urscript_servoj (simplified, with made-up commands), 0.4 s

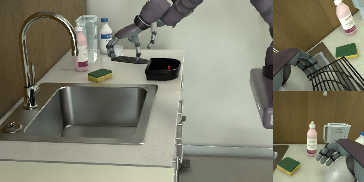R joints 32 19 16 104 90 10 -84, 663 -292 988, 41 46 -79, 89 -38 24, 82, tips 15 -7 140, 21 90 141, 4 90 141, -13 91 136, -27 94 121. L joints -37 41 -11 100 -74 26 86, 691 -53 985, 10 -1 -100, -99 3 -10, 74, tips 13 1 140, 21 -88 140, 4 -88 141, -12 -88 136, -27 -86 121. Torso joints 495. Camera 413 1618 1486, 13 -93 -36, -99 -13 -3
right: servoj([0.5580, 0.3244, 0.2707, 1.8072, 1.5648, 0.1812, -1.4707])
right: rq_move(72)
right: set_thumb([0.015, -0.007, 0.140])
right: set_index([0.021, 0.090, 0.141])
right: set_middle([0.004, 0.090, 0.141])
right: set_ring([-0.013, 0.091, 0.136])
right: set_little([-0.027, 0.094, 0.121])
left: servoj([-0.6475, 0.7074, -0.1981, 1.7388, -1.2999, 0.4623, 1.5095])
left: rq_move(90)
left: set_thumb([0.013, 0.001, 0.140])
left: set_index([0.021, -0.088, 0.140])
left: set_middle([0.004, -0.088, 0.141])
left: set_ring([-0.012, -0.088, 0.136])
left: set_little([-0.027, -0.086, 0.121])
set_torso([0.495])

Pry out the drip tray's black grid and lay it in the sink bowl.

right: servoj([0.0670, 0.4153, -0.1725, 1.7189, 1.9071, 0.0466, -1.7074])
right: set_index([0.021, 0.091, 0.141])
right: set_little([-0.027, 0.094, 0.120])
left: servoj([-0.5586, 0.7156, -0.2174, 1.7040, -1.3099, 0.3913, 1.4290])
left: rq_move(123)
left: set_thumb([0.013, -0.014, 0.140])
left: set_index([0.021, -0.078, 0.140])
left: set_middle([0.004, -0.083, 0.140])
left: set_ring([-0.013, -0.086, 0.136])
